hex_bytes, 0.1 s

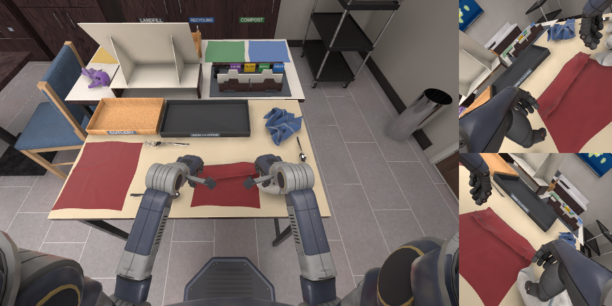R 113 628 314, 0 100 -1, -22 1 98, 39, tips 15 20 124, 21 74 125, 4 74 125, -12 74 122, -27 77 109. L -116 632 314, -1 100 -1, -20 -1 -98, 39, tips 15 -20 125, 21 -74 125, 4 -74 125, -13 -74 122, -27 -77 109. Base. Head 0 56. Camera 706, 0 83 55, 100 0 0

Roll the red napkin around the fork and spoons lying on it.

8057E97F78008008009838008008008008008008008008008008008008008008008048167F780D7FE800977800800800800800800800800800800800800800800800724808800800800
